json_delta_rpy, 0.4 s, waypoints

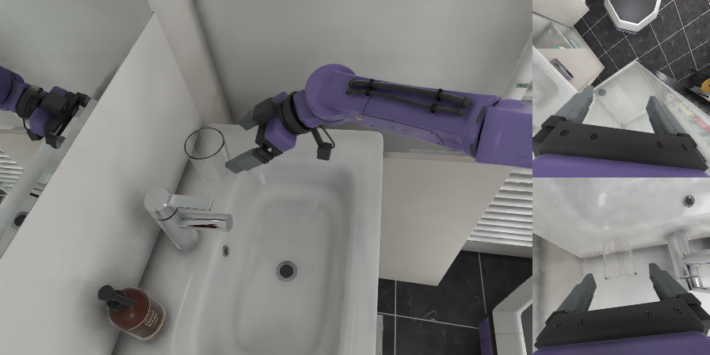R 561 -701 922, 60 -56 -57, 68 73 0, 94. L 502 -14 1110, 0 0 -100, 0 100 0, 94. Camera 704 -252 1441, -21 -55 -81, -83 54 -15

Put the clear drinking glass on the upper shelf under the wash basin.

{"right": {"position": {"x": 56.2, "y": -63.1, "z": -53.1}}, "left": {"position": {"x": 0.2, "y": -0.6, "z": -0.1}}}
